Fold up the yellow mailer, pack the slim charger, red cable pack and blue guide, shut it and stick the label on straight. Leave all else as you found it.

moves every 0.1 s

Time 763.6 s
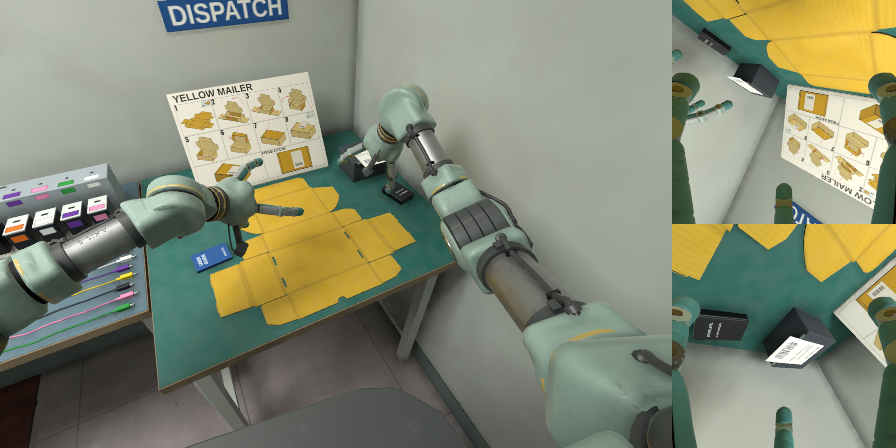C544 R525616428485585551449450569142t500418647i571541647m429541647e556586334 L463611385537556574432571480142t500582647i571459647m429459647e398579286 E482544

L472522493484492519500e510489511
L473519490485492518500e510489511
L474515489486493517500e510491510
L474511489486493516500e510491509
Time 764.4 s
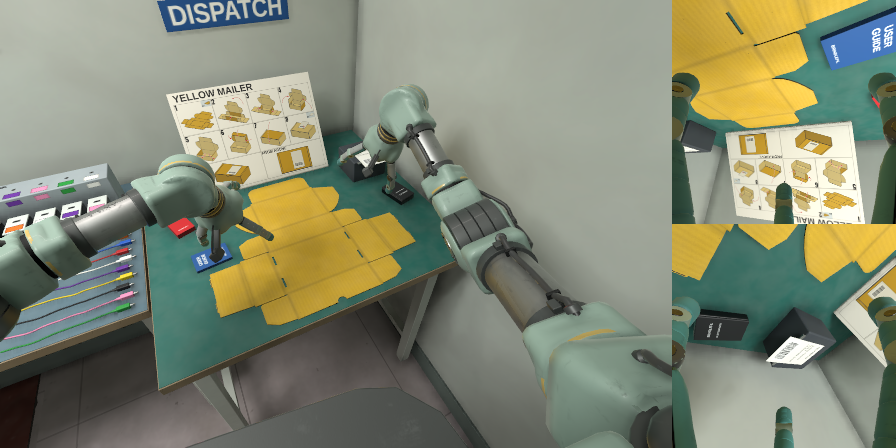C544 R525616428485585551449450569142t500418647i571541647m429541647e556586334 L446622379500584555418531452142t500582647i571459647m429459647e402572291 E482544

L483500490492497511500e508495506
L484499490493497510500e507494506
L486498491494498509500e507497505
L488498492494498507500
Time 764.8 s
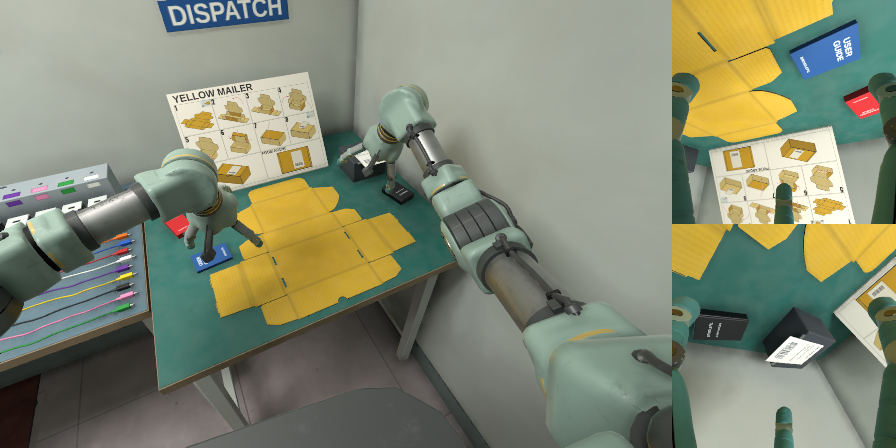C544 R525616428485585551449449569142t500418647i571541647m429541647e556586334 L440623376489587548416518448142t500582647i571459647m429459647e403571292 E482544

L490498493495498506500
L492498495496498505500
L494498496
hold
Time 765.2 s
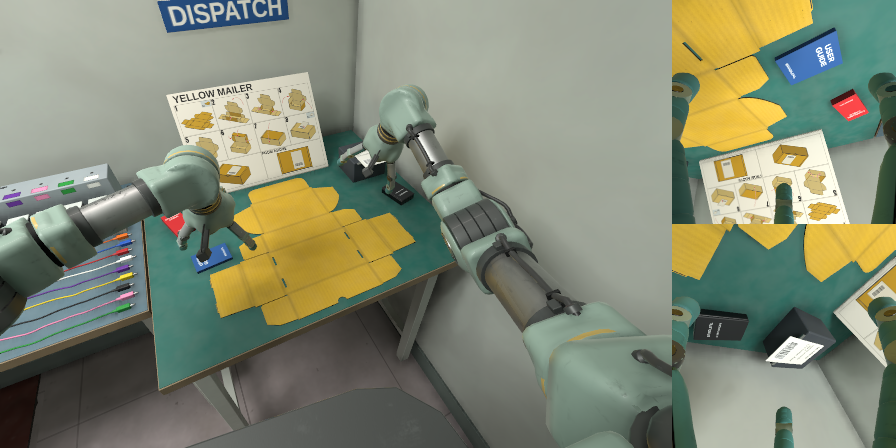C544 R525616428485585551449450569142t500418647i571541647m429541647e556587334 L438623375484588544417512446142t500582647i571459647m429459647e404570293 E482544

L498498497
L499498498500500501500
hold
hold
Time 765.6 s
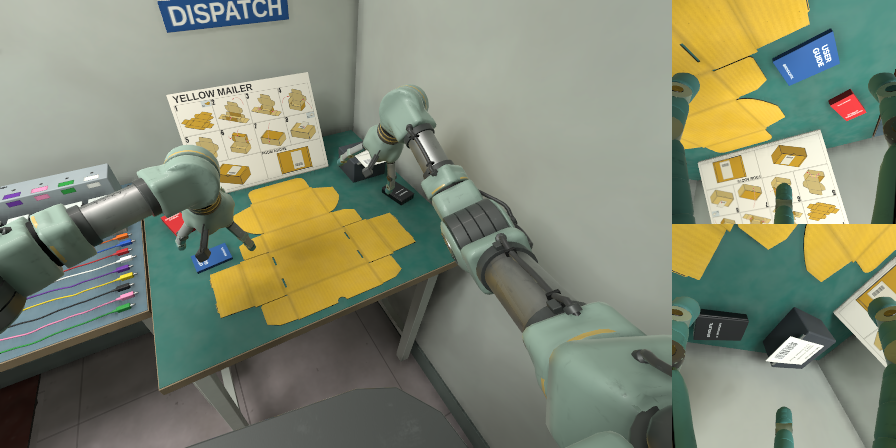C544 R525616428485585551449450569142t500418647i571541647m429541647e556587334 L438622375483588544417511446142t500582647i571459647m429459647e404569293 E482544

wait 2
L500498498
L500497497
hold
L500497497
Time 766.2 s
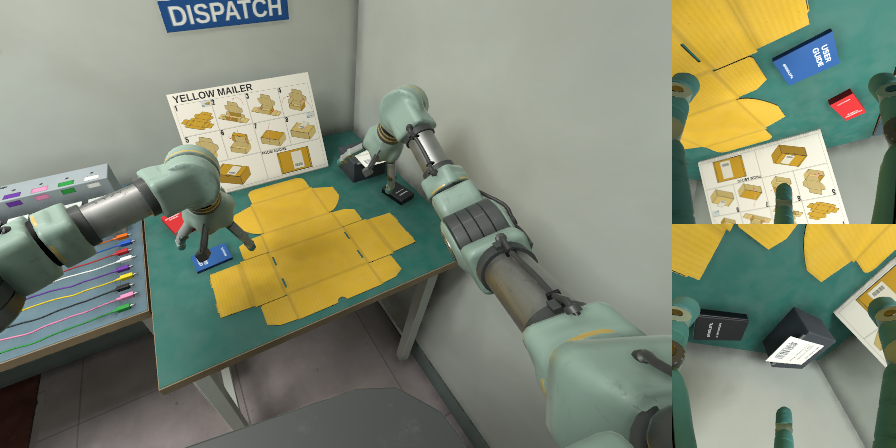C544 R525616428485585551449449569142t500418647i571541647m429541647e556587334 L438622374483588544417511446142t500582647i571459647m429459647e404569293 E482544

hold
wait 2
Lt500494503i497501502m503502502
Lt500466510i486507506m513508506
Lt500434508i466517510m533519510
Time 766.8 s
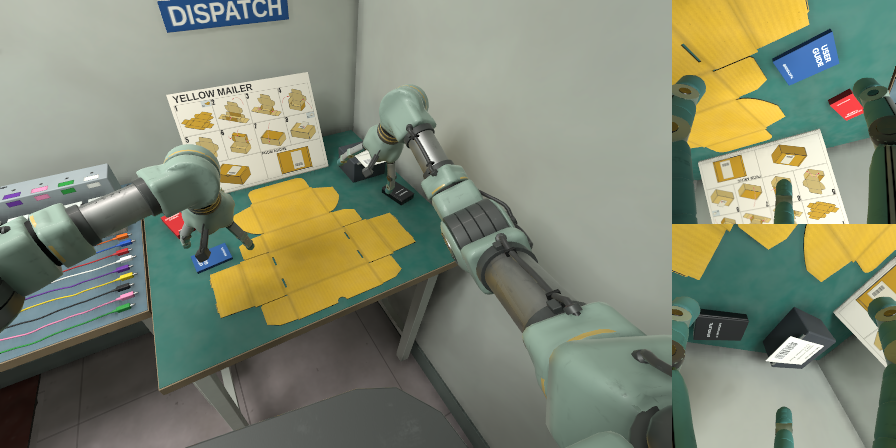C544 R525616428485585551449450569142t500418647i571541647m429541647e556587334 L438622374483588544417511446124t500562654i564462650m436463650e404569293 E482544

Lt500412491i455522508m544526508
Lt500418474i457521503m541524504
Lt500449475i473513500m525515500
Lt500478485
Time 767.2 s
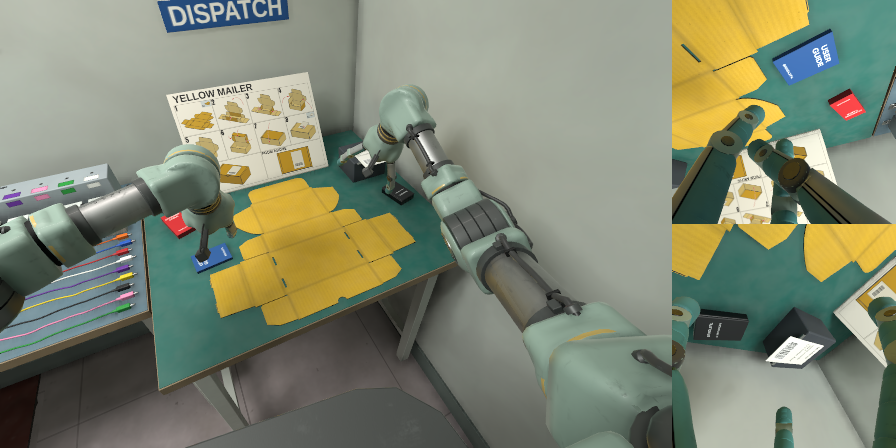C544 R525616428485585551449450569142t500418647i571541647m429541647e556587334 L438622374483588544417511446037t500471634i519484656m479488657e404569293 E482544

Lt500495496i495503499
Lt500507505i489508491m509505492
Lt500520512i495507476m511506476
Lt500527514i499505460m504502459
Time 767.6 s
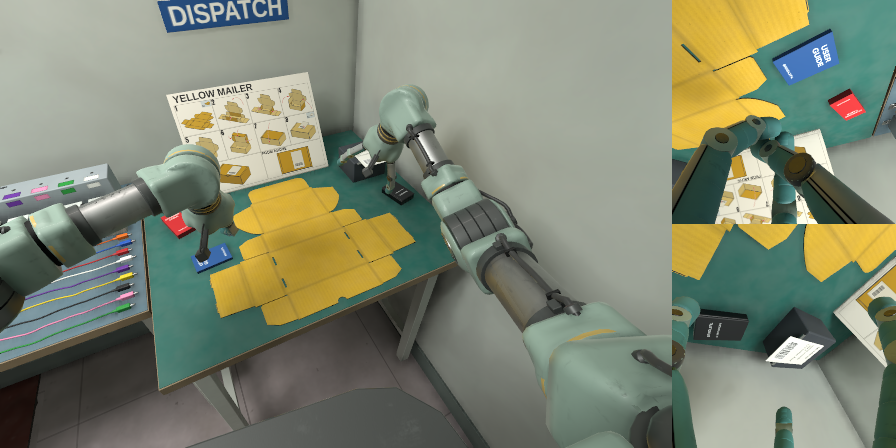C544 R525616428485585551449450569142t500418647i571541647m429541647e556587334 L438622374483588544417511446009t500480639i508494641m492496641e404569293 E482544

Lt500520509i506500463m494496461
Lt500517508i505496477m494494477
Lt500511505i501496486m498496489
Lt500507502i503497495m497498497
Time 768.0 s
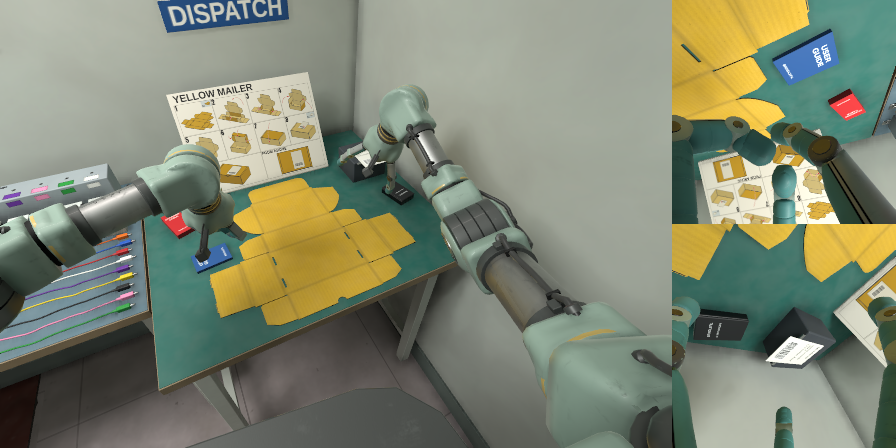C544 R525616428485585551449450569142t500418647i571541647m429541647e556587334 L438622374483588544417511446010t500496645i515492610m485491612e404569293 E482544

Lm498499496
R499498498t500508500i493496500m507496500
R498499499t500512500i490494500m510494500 L499499500
R497499499t500511500i490494500m510494500 L499500500i501500500
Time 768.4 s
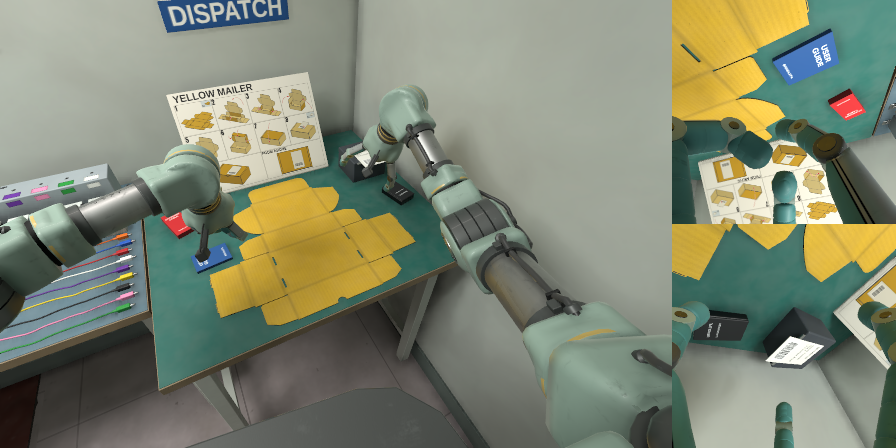C544 R525616428485585551449450569129t500428647i562536647m437536647e556586334 L438622374483588544417511446009t500500647i516490608m483491608e404569293 E482544

R496500500t500508499i491495499m509495499 L498501501
R496501500t500506500i491495500m509495500 L498502501
R496502500t500505500i490495500m510495500 L498503500
R497503500t500506500i490494500m510494500 L499504500
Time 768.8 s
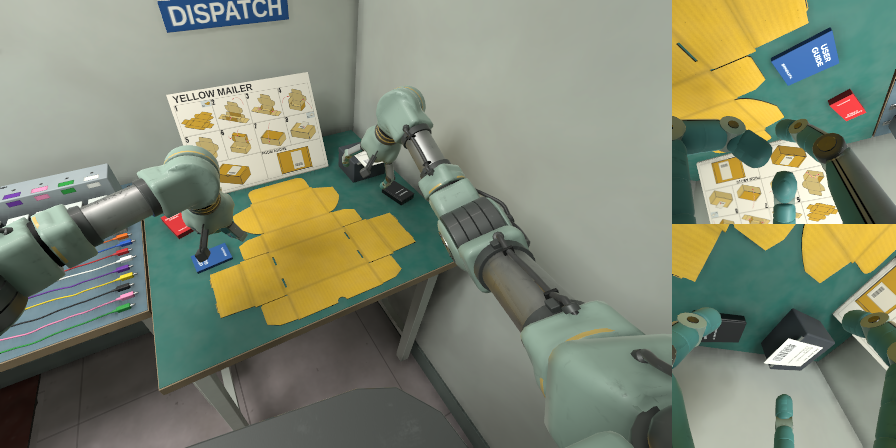C544 R524617429485585551449450569106t500436647i551530647m449530647e555586334 L437623375483588544417511446010t500500647i517491608m483491608e404570293 E482544

R497504500t500507500i490494500m510494500 L499505500
R497505500t500508500i490494500m510494500 L499506500
R497506499t500508500i496498500m504498500 L499507500
R497507499t500508500i496498500m504498500 L499508499
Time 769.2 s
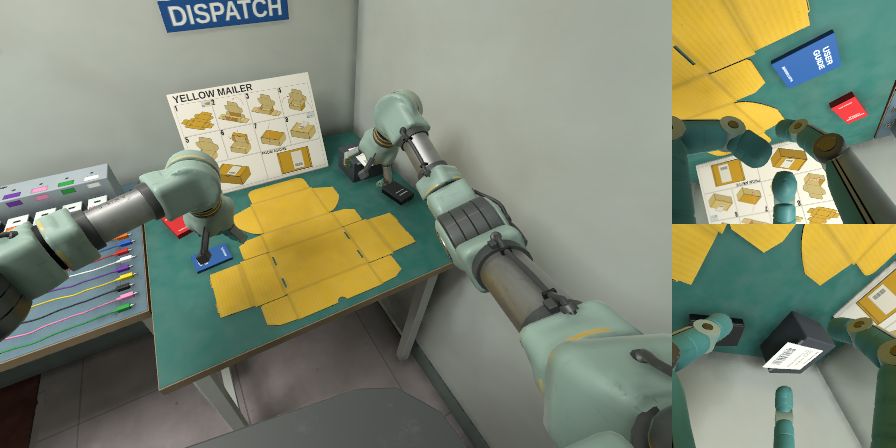C544 R523619430485585551449449569085t500445647i542524647m458524647e554586334 L437625376483588544417511446010t500500647i517491608m483491608e405571293 E482544

R498508499t500509500i497498500m503498500 L499508499
R499509498500499500500t500504500i500499500m500499500 L499509499500500499500
R499510498t500505499i488493498m512493498 L499510499
R499511498t500503500i499499500m501499500 L499511499
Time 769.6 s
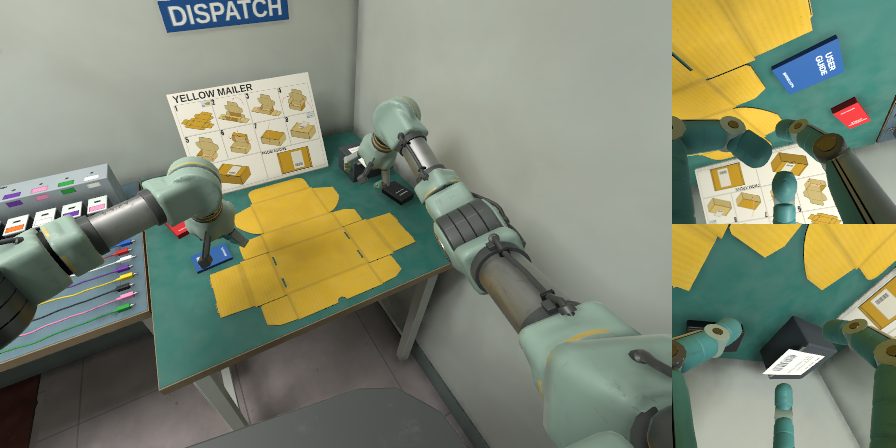C544 R523623430485585551448450569071t500453646i536520646m464520646e554587334 L436629376483588544417511446010t500500647i517491608m483491608e405573293 E482544

R499512498t500509499i490495498m510495498 L500512499
R499515498t500502500i504503500m496503500 L500516499
R500520498 L500521499
R500527498 L500527498
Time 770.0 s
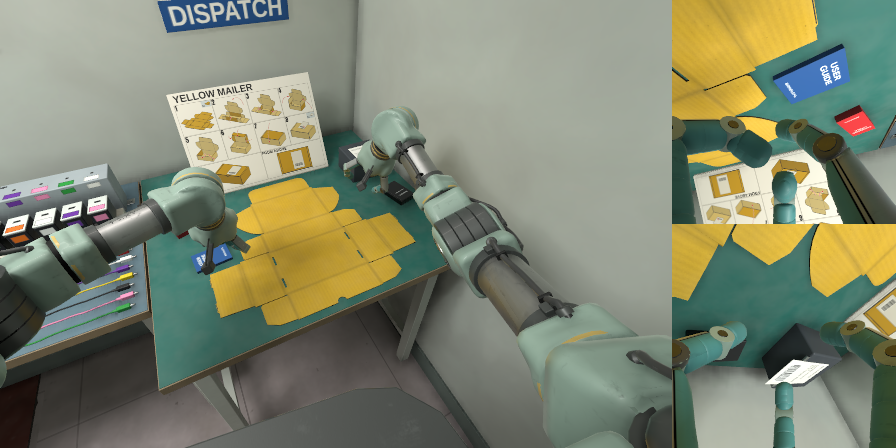C544 R522628430485585551448450569071t500456646i537522646m463522646e553588333 L436634376483588544417511446010t500500647i517491608m483491608e406576292 E482544

R500533497 L500533498
R500532497 L500532498
R500524497 L500525498
R500514498 L500514498
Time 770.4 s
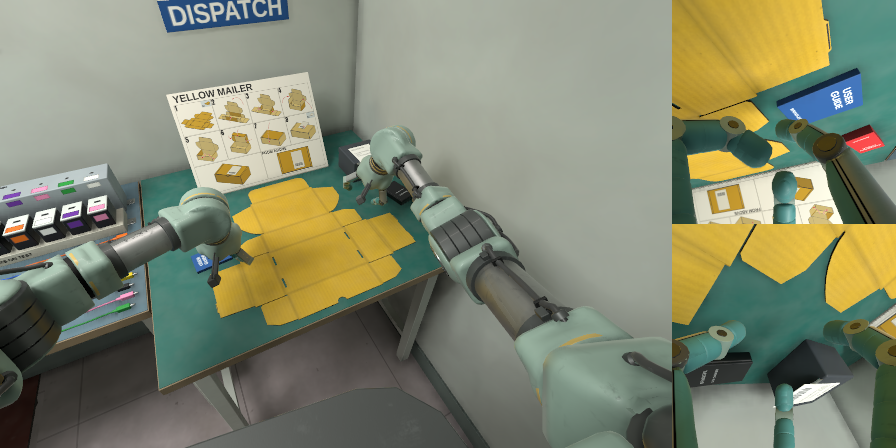C544 R522638430485585551448450569074t500456646i539523646m461523646e552591332 L437644376483589543417511446010t500500647i517491608m483491608e408582291 E482544

L500506498
hold
hold
hold
R499505497 L499506499
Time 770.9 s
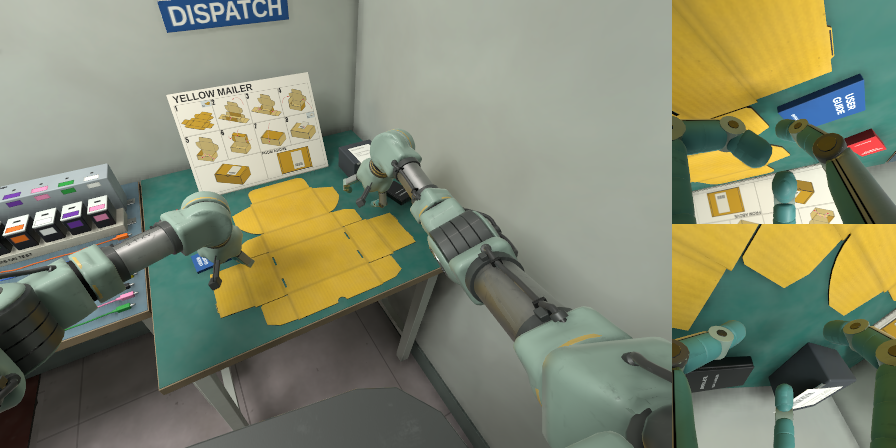C544 R522639430485585551448450569074t500456646i539523646m461523646e552591332 L437645376483588544417511446010t500500647i517491608m483491608e408583291 E482544

R499511497 L499512499
R500516496 L499517498
R500516497 L500517498
R500513497 L500514498
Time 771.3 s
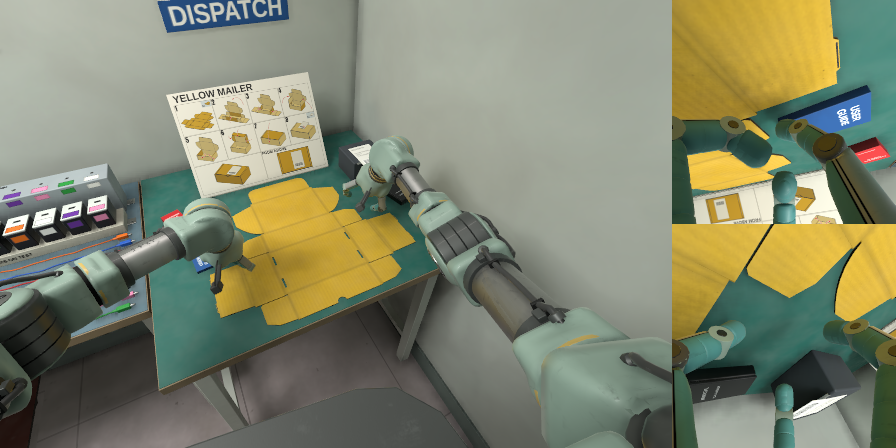C544 R522644430485585551448450569074t500456646i539523646m461523646e551592332 L437650376484588544417511446010t500500647i517491608m483491608e409585291 E482544

R500510497 L500511498
R500506497 L499507498
R501504496 L500505498
R500502496
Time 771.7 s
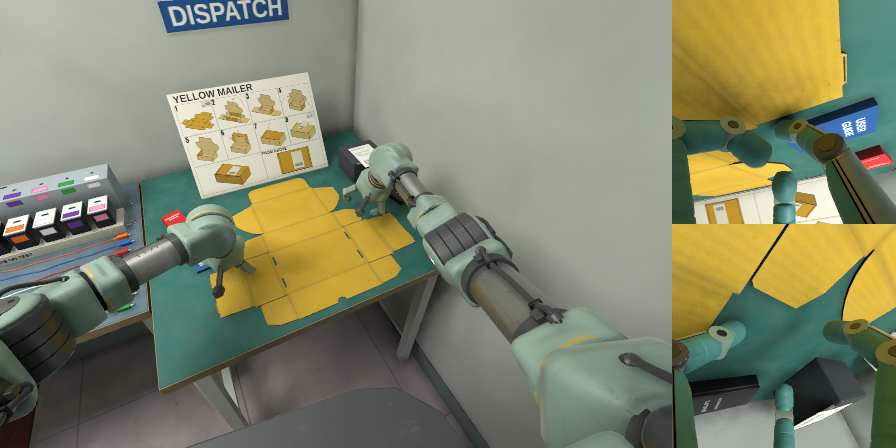C544 R522647430485585551448449569073t500456646i539523646m461523646e550592332 L436653376483588544417511446010t500499646i517491608m483491608e410587291 E482544

hold
Rt500498501 L501503498
hold
Rt500497501
Rt500497501 Lt500502502
Rt500496501 L502503498
